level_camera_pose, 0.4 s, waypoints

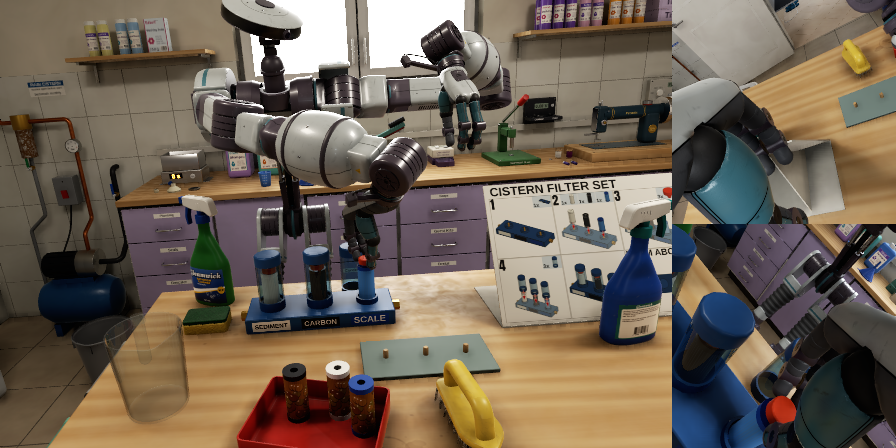R 37 381 947, 3 99 10, -44 -8 90, 25, tips 21 33 153, 29 80 155, 6 76 154. L 274 171 1112, 0 100 0, -28 0 96, 46, tips 21 -25 153, 30 -91 155, 6 -91 155. Base. Camera 522, -2 31 95, 100 7 0
R509595487503599510456492590025t500500500i500500500m500500500 L569543528500600500472500596046t500500500i500500500m500500500 B500500500

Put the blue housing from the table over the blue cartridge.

R507584495503599510456492589053t500486500i500515500m500518500 L568543528499600500471500596046i500499500
